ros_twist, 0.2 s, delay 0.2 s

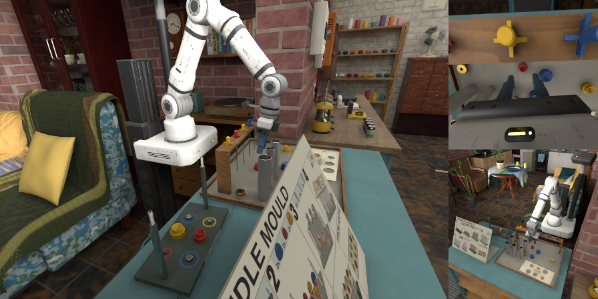R 482 -101 99, -17 0 -99, -4 100 0, 39. Base. Camera 667 -841 416, -38 84 -39, 92 40 -5

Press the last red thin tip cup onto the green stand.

twist: {linear: {x: -0.018, y: -0.002, z: -0.092}, angular: {x: 0.01, y: 0.04, z: 0.00}}
gripper: {position: 0.039}
cmd_vel: {linear: {x: 0.000, y: 0.000}, angular: {z: 0.00}}
